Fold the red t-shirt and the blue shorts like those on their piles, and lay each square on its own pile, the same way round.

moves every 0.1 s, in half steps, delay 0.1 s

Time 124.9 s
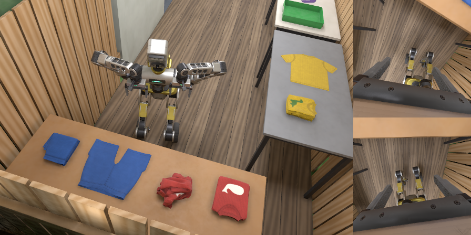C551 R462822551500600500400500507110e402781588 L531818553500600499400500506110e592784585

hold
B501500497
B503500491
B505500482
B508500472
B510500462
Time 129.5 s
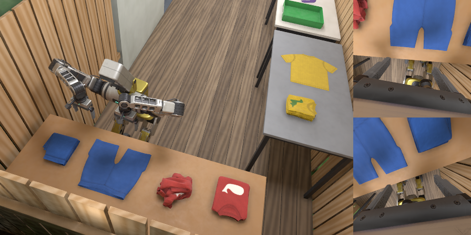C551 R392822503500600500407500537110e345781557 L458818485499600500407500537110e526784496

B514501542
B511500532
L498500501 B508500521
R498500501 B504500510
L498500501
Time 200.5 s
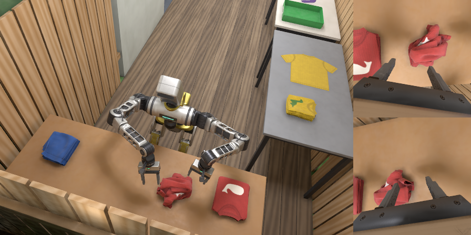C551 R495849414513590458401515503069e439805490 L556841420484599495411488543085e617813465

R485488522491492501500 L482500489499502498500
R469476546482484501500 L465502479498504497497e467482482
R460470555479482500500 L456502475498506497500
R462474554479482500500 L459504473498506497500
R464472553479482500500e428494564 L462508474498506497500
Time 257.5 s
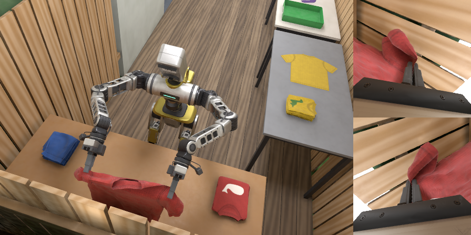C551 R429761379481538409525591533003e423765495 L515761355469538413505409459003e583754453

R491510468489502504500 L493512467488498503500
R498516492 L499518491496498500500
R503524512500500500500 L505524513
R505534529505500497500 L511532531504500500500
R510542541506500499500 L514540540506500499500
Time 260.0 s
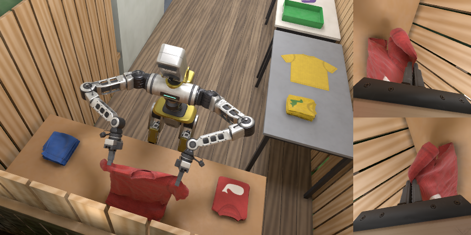C551 R441815421488558419530580553003e399784519 L527816397469558425498421439003e612768459

R510540538508498498500 L512540537508500498500e509510504
R508536534506500499500 L510536533506500499500e509506504
R506522522504500500500 L506522522
hold
hold
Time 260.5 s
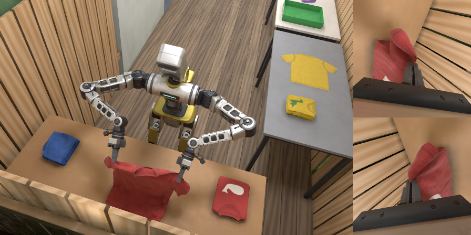C551 R444825430490563423530576558003e397787522 L529825406469563429496424435003e615771460

hold
hold
hold
hold
hold
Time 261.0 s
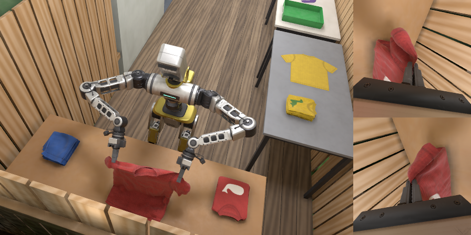C551 R444825430490563423530576558003e397787522 L529825406469563429496424435003e614771460

hold
hold
hold
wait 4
R497502499
R498502497 L501500497 B499500500
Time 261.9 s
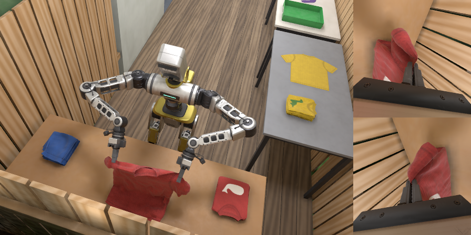C551 R444825430490563423530576558003e397787522 L529825406469563429496424435003e614771460

R497500495 L499500494 B497500500
R498498492 L498500492 B495500500
R497498490 L497500490 B494500500
R495500487 L496500486 B493500500
R494500482 L495500484 B492500500
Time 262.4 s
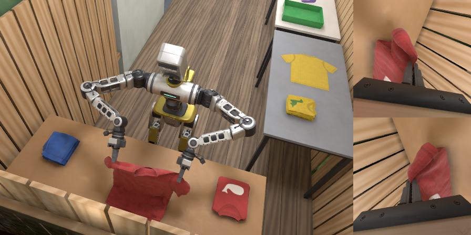C551 R444825430490563423530576558003e398787523 L529825406469563429496424435003e614771461

R494500481 L494500482 B490500500
R494500481 L494500481 B489500500
R493500479 L494500478 B488500500
R492500477 L492500474 B487500500
R490500474 L491500473 B486500500
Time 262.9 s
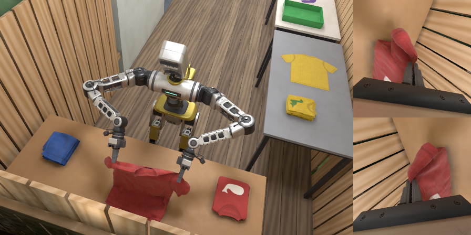C551 R444825430490563423530576558003e402787526 L529825406469563429496424435003e613771465

R491500473 L491498473 B485500500
R490500471 L493500472 B484500500
R490500471 L492500470e482492492 B484500500
R489498469e509494483 L492500470 B484500500
R489498469e509492483 L489498469 B484500500
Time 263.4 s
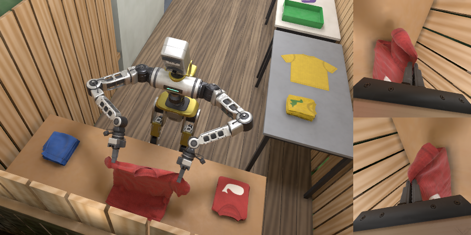C551 R444825430490563423530576558003e406787530 L530825406469563429496424435003e611771470

R489500469 L491500468 B483500500
R489502469 L491500468 B483500500
R489500469 L492500470 B483500500
R490498471 L490498471 B484500499
R490500471 L492500470 B484500499
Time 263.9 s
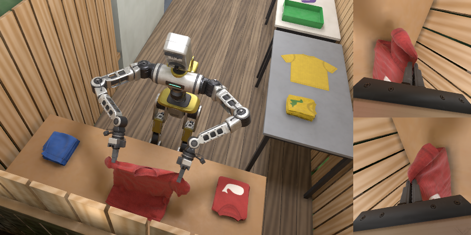C551 R444825430490563423530576558003e411786534 L529825406469563429496424435003e609770476

R490500471 L490500471 B484500500
R491500473 L493500472 B485500500
R492498474 L492498474 B486500500
R491500475 L493500476 B487500500
R492500477 L493500479 B488500500
